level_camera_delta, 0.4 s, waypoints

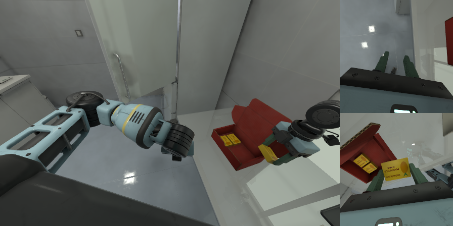R 398 408 237, -17 99 1, -6 0 -100, 68. L 31 449 268, 3 92 39, 99 1 -10, 41. Base. Head 14 40. Camera 593, 0 65 76, 100 0 0

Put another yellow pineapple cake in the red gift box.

R508545583498469453499 L500500500 B500500500 E500500
